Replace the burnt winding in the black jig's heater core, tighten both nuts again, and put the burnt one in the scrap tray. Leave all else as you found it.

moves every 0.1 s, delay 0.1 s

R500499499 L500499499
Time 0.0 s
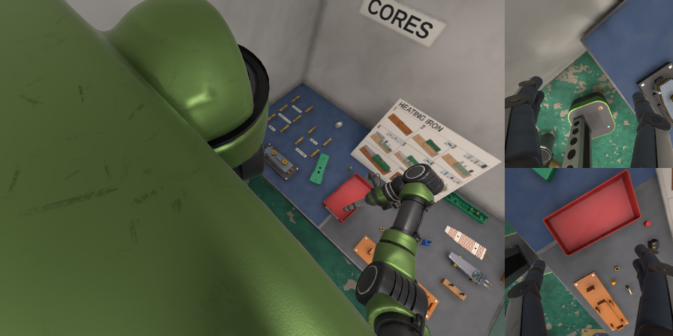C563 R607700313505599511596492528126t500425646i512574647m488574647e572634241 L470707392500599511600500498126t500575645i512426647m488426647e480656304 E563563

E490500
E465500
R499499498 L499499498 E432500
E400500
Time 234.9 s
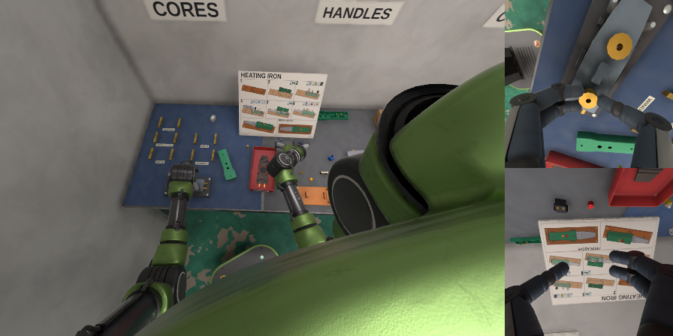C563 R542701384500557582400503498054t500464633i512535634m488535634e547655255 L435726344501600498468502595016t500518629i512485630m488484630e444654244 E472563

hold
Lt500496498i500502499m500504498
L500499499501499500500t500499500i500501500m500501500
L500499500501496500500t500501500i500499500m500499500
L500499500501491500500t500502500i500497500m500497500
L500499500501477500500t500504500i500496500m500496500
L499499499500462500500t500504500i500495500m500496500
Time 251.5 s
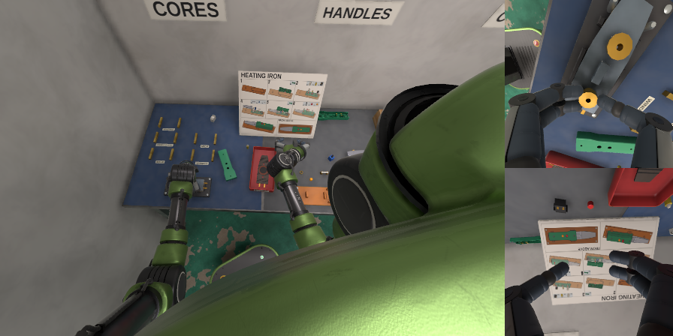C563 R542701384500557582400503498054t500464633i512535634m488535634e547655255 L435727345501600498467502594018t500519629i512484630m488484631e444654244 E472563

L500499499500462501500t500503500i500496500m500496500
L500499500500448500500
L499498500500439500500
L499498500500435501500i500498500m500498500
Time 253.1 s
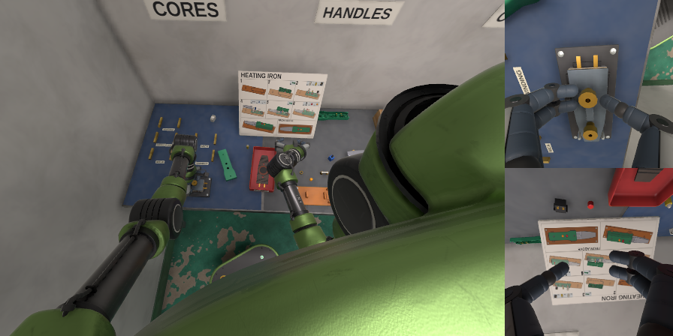C563 R542701384500557582400503498054t500464633i512535634m488535634e547655255 L435726344500600502491502400028t500523629i512478630m488478631e442633282 E472563

L500499499500432499500
L500499499500433499500
L500499499500433499500
L500499498500433499500
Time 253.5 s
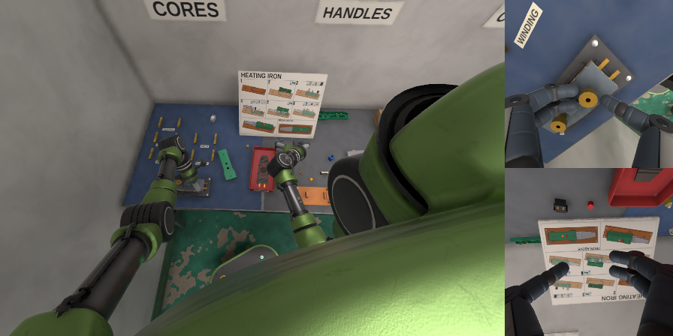C563 R542701384500557582400503498054t500464633i512535634m488535634e547655255 L435726344498600501565502424028t500523629i512478630m488478631e437636278 E472563

L501499498500433500500
L501499499500433500500
L500499499501436500500
L500499499501454499500
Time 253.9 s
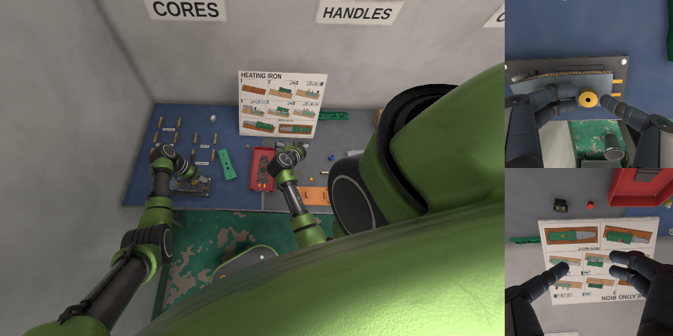C563 R542701384500557582400503498054t500464633i512535634m488535634e547655255 L435726345497600499600503492028t500523629i512478630m488478631e436645265 E472563

hold
hold
L500500499
hold
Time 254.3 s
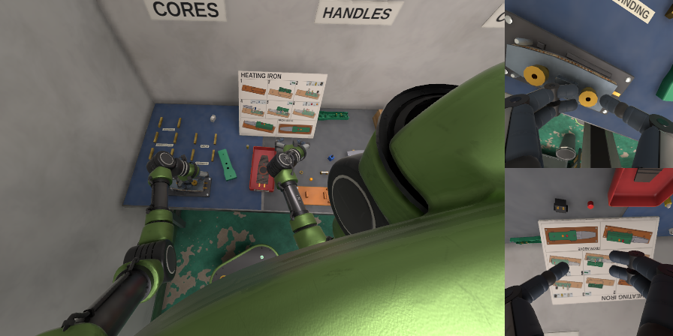C563 R542700384500557582400503498054t500464633i512535634m488535634e547655256 L435726345499600499595502532028t500523629i512478630m488478631e437649258 E472563

L500500499500500500500
hold
hold
Lt500495500i500505500m500506499
L500500499500501500500
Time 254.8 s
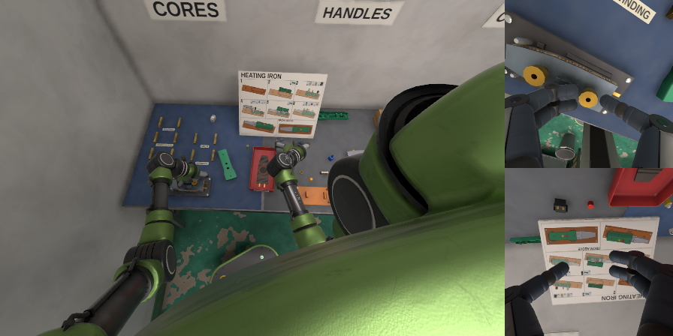C563 R542701384500557582400503498054t500464633i512535634m488535634e547655255 L435726345499600499595502532028t500523629i512478630m488478631e437649258 E472563

Lt500495500
L500500499500502500500t500495500i500505500m500505500
L499499499500504500500t500501500i500505500m500505500
L499499498500509500500t500501500i500505500m500502500
